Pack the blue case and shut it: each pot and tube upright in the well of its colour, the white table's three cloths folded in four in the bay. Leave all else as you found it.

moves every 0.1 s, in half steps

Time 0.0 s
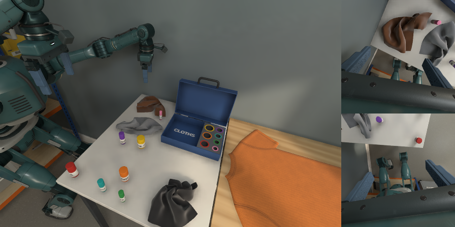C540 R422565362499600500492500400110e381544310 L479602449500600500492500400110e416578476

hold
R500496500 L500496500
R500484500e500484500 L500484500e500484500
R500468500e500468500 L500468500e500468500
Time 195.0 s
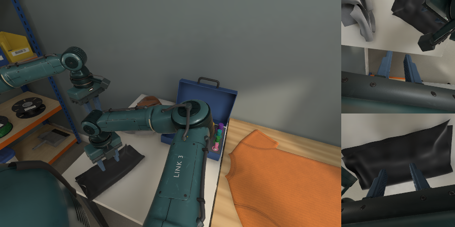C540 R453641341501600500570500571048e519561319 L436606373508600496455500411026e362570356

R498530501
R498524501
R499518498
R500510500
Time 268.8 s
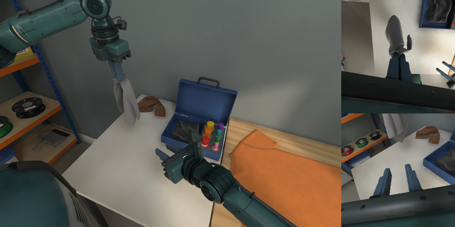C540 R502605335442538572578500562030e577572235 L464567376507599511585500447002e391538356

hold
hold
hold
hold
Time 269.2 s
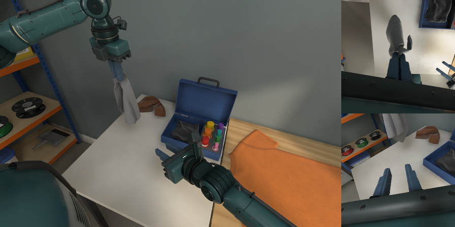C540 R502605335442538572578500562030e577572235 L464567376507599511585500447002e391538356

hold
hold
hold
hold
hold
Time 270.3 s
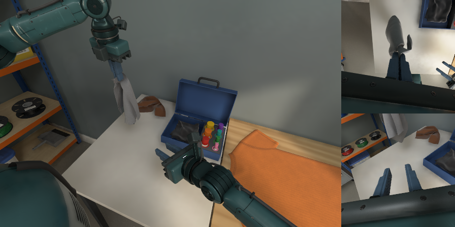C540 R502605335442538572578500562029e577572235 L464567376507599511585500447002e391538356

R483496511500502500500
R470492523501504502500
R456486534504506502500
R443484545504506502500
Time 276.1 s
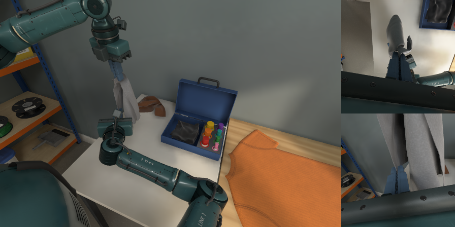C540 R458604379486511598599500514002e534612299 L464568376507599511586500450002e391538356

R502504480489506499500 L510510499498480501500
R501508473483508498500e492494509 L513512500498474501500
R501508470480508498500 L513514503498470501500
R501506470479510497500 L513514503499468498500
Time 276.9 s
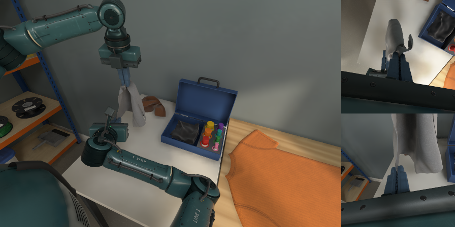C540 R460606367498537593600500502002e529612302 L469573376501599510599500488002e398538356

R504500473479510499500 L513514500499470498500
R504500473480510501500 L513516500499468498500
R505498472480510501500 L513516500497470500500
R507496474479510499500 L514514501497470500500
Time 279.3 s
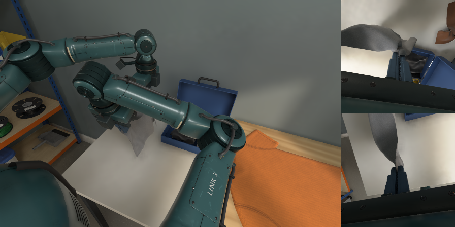C540 R473593343510596527593500464002e535566314 L486592377500600500533500594002e415544355

R506494498493504501500e509482495 L504504502499488498500
L503502500500494500500
hold
hold
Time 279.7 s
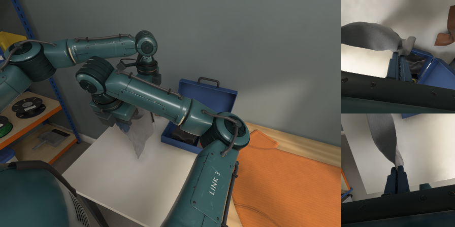C540 R473593343510597524593500463002e536564313 L487593377500600500528500596002e416545355

hold
hold
hold
hold
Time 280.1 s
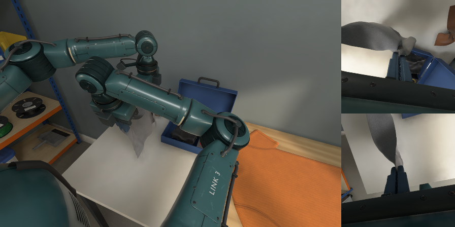C540 R473593343510596524593500463002e536564313 L487593377500600500528500596002e416545355

hold
hold
hold
hold
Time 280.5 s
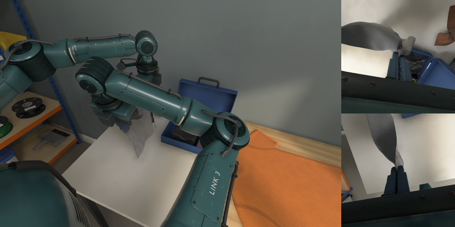C540 R473593343510596524593500463002e536564313 L487593377500600500528500596002e416545355

hold
Re503490497 L500500500499498498500
R500498500 L500500500498498494500
R500496500e505482496 L500498500493496488500
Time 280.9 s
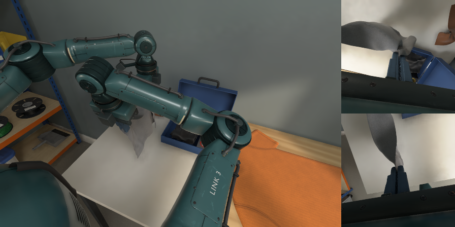C540 R473592343510596524593500463002e536563313 L487593377503600499528500596002e415545355

R499496498e506478495 L500498500489494483500
R499496496e508478494 L501496502488492479500
R499494496e508480494 L501496502485490476500
R499494496498500501500e503480495 L501496502484490474500
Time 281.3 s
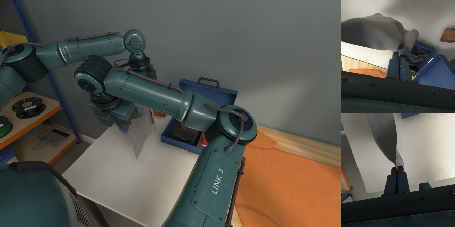C540 R473591342510596524593500463002e537558312 L487592377519598489522506597002e408548358

R499494498e503480495 L501496502485490476500
R499494498e503480495 L503494500485490476500
R500492497e505478493 L503494500485492476500
R499494496e501478494 L500494500484492474500
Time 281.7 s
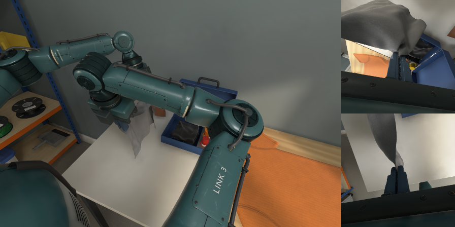C540 R473590342510597524593500463002e538553310 L488591377537591481517513598002e400553360

R497494497e501480494 L500496503485490476500
R499494498e502480493 L501494502485490476500
R500494497e502480493 L501492502485490476500
R500494497e504478492 L501494502484490474500
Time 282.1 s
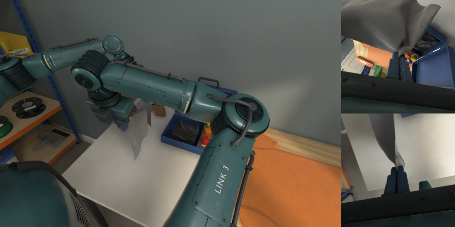C540 R473589341510597524593500463002e538549309 L488589378555580475513522597002e392558362

R499494496e502480493 L500492503484492474500
R497494497 L500492503485492476500
R500494497 L501492502485492476500
R500496497 L501494502485492479500
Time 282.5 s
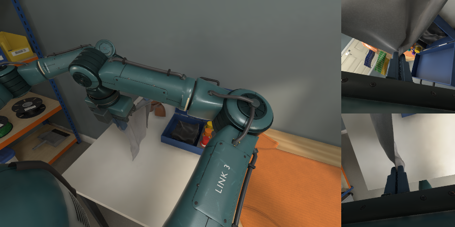C540 R472587340509597524593500463002e538546308 L488587378570566471512530595002e385565362

R500496497 L500494503487492482500
R499496498 L500494503491494486500
L500498503495496491500
hold
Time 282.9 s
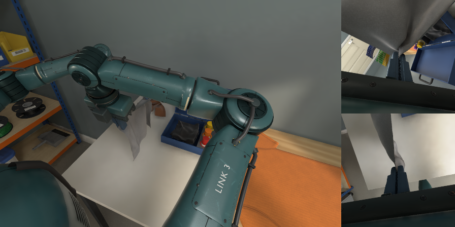C540 R472587340510597524593500463002e538546308 L488587379576557470511534593002e381570361

hold
hold
hold
hold
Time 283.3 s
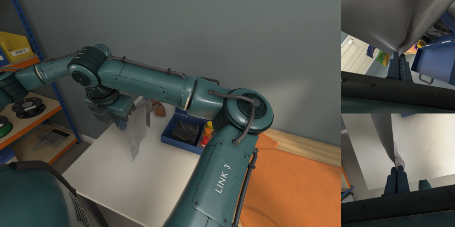C540 R472587340510597524593500463002e538546308 L488587379576557470511534593002e381570361

hold
hold
hold
hold
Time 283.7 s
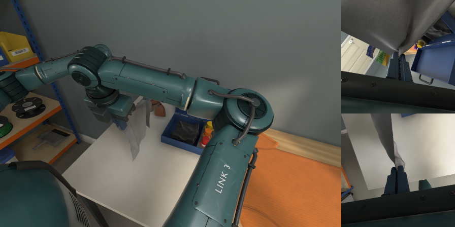C540 R472587340509597524593500463002e538546308 L488587379576557470511534593002e381570361

hold
hold
hold
hold
hold
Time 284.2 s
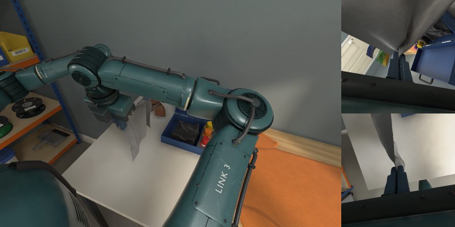C540 R472587340509597524593500463002e538546308 L488587379576557470511534593002e381570361

hold
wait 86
R500502500501498502500 L500504500
R500506500 L500510500499500498500
R497512500500500500500 L500522500497500497500
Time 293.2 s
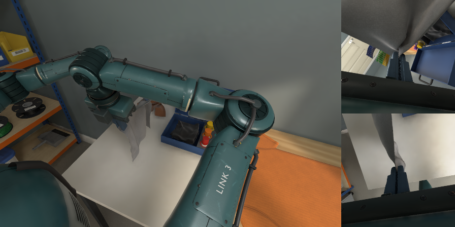C540 R472588340509597524593501464002e539546308 L488588378577557470511535593002e381571361

R496520501 L498530501497500497500
R493526504 L497540503498500494500
R491528505 L494542505498500494500
R484530506 L488544507
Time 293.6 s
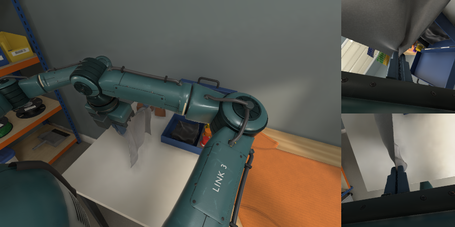C540 R470593341509597524593500463002e537549309 L487597379578554469513536593002e379576361

R478534508 L482540510499500498500
R474536509 L475538510
R472534510 L472536513e479512494
R469534510 L471536512
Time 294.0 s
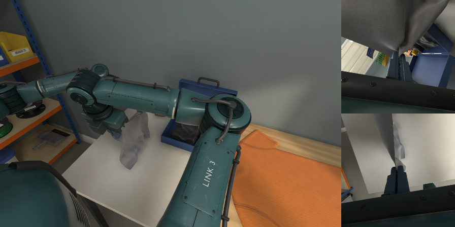C540 R465601343509597524593500463002e533552313 L481605381579553468513536592002e375581359

R469532513 L471534512
R468532511 L469534513
R468530511 L467532514
R466530513 L467530514
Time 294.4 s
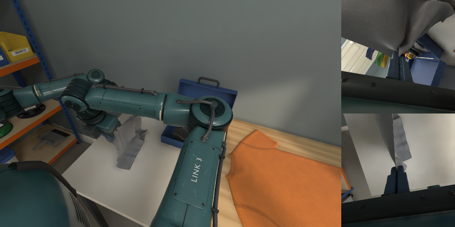C540 R459607345509597524593500463002e526556316 L475611384579553468513536592002e371584358

R466530513 L467528514
R466528513 L466530515
R465526514e465506511 L464528517
R463526512 L465526514
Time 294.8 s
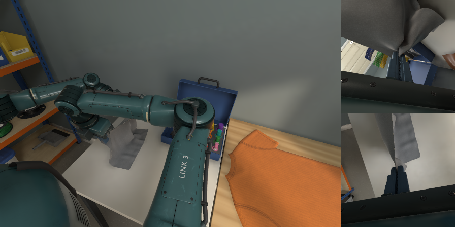C540 R450614349509597524593500463002e519559319 L467618387579553468513536592002e368586356

R463524512 L465526514
R466522513 L467524514
R471518512 L473520512
R480512507 L479512509
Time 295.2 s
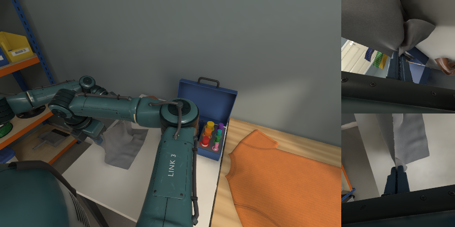C540 R444618351509597524593500463002e512561321 L461622389579553468513536592002e365588354

R487508503 L487508506
hold
R497500500
hold
hold
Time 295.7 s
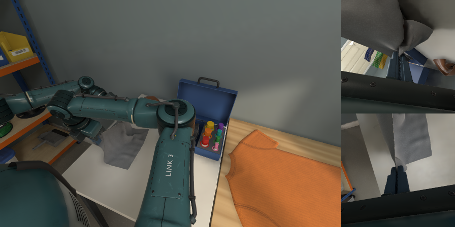C540 R443619352509597524593500463002e510562321 L459623390579553468513536592002e364589354

R502502499501498502500 L501502502501500502500
R506504498501498504500 L501504502504500505500
R514510498502498509500 L503508503506500511500
R517514499502498514500 L503512503507500515500
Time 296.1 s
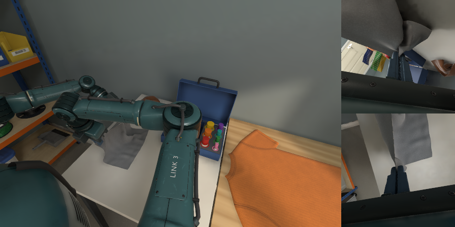C540 R444621351504597525594505465002e513563321 L460624390575558470511534593002e365588354

R520516496503498519500 L506514501510502518500
R523514494503496519500 L510514499511502519500
R526514494504496520500 L512512498512502521500e519476513
R525516495504496520500 L513512497514502523500e517472512
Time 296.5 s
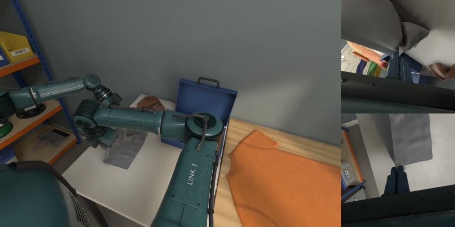C540 R449624350492596527593517467002e526568318 L461627390567569473509529595002e368584357

R523516494502496522500 L515514496514502523500
R525516492502494522500 L517514496512502524500
R526518494502494522500 L517514496512502524500
R525518495502496522500 L517516496514502523500
